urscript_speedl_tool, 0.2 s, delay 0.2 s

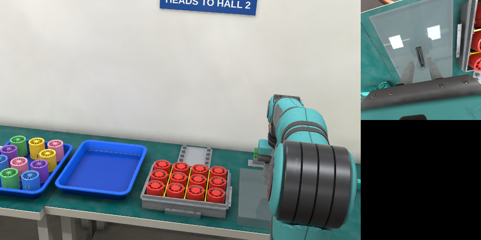R 301 730 1089, 0 100 1, -99 0 13, 35. Camera 806, 2 45 89, 100 -4 0

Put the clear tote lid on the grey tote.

speedl(in_tool([-0.001, 0.000, 0.034, 0.00, 0.00, 0.00]), a=5)
rq_move(174)
